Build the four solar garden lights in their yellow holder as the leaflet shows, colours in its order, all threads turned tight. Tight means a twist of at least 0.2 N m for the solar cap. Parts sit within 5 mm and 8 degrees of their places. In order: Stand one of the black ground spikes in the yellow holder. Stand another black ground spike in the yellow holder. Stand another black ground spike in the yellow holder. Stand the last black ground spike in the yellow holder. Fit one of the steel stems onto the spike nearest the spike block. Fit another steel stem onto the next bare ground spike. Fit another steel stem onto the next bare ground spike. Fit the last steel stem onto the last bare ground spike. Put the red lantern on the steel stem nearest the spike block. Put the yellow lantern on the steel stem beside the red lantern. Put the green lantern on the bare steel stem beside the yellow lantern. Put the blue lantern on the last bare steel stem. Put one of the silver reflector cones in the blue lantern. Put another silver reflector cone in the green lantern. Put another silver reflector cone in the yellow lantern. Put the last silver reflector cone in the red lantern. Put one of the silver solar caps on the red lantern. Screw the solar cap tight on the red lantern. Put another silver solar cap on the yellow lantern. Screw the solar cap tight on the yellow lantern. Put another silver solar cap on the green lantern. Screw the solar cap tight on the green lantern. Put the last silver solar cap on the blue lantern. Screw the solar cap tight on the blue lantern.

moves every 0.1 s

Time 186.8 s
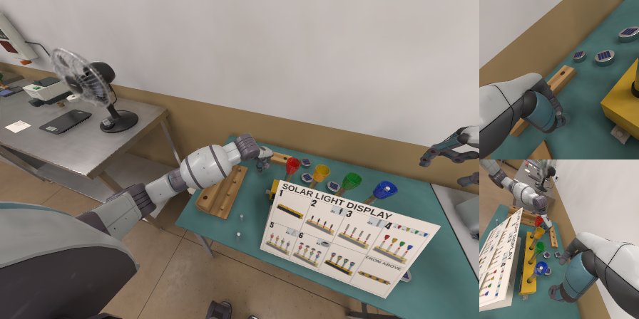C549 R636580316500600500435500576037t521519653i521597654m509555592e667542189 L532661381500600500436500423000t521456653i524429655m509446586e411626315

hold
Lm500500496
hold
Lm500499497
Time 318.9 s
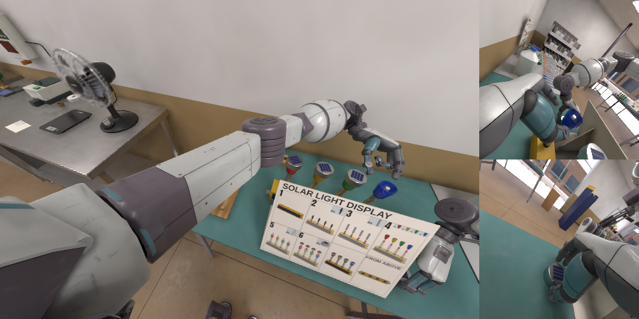C548 R642664273480598496438484423063t522518653i534601654m509601654e668549212 L626608336477544413403500525036t521481653i521403655m509446593e519572335

R499504500t500498500m500498500
R498505498t500500501m500499500
Rt499504500i500496500m500496500
Rt499508500i500493500m500493500
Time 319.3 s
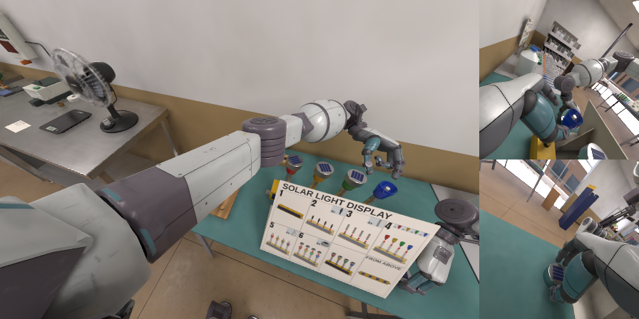C549 R641664272481598496438485423061t522517653i534599654m509599654e668549211 L626608336477544413403500525036t521481653i521403655m509446593e519572334

Rt499511500i500490500m500490500
Rt500501500i500500501m500501500
Rt501509500i500498500m500499500
Rt502520497i499492498m500494498
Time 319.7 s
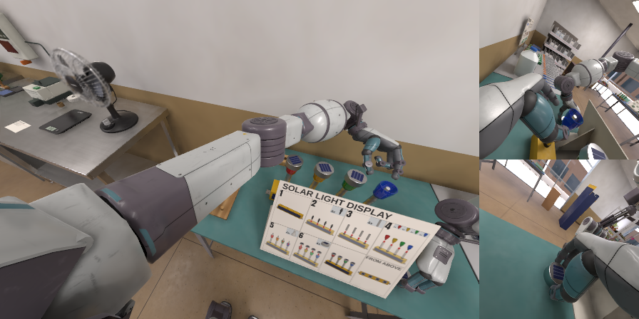C549 R641665272481598496438485423054t521520653i534594655m509595654e668549211 L626608336477544413403500525036t521481653i521403655m509446593e519572334

Rt503532493i498485497m500486496
R501502500 L500501499
R512493505t503532493i498482497m500487497 L499505492
R524481512499501501500t504531493 L497509484i500501500
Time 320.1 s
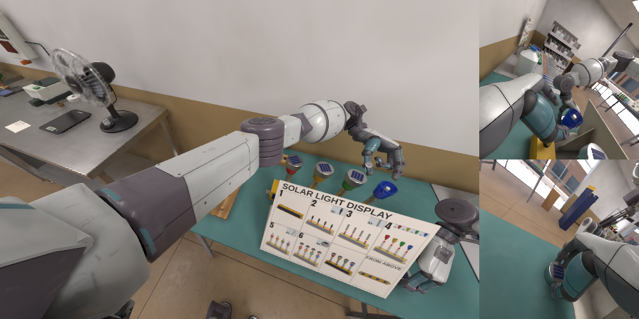C549 R643664273480598495438484423048t521524653i533594655m509591653e667549212 L626609334477544413403500525036t521481653i521403655m509446593e516573335

R529471521499502501500 L495510480
R528468526499502500500 L494510479
R523465530499502500500e499490518 L494510479e480512508
R518463531500502500500e499487518 L495510481t500498500i500502500e483510506
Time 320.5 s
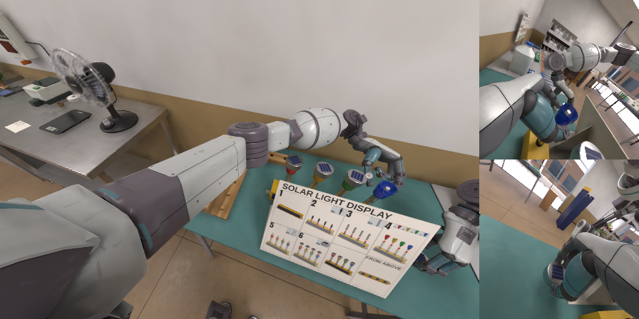C549 R655650283479598495436483425046t521525653i534593655m509590654e667546216 L623613325477544413403499525036t522481653i521404655m509446593e507579339

R512460532500502500500e499488517 L497507489t500495500i501505500e490507503
R507460530499502499500e498489516 L499503496t500491500i501508500e497503501
R502459530500502499500e498488517 Lt500489500i501510500
R499458531500503500500e498487517 Lt500490500i501511500
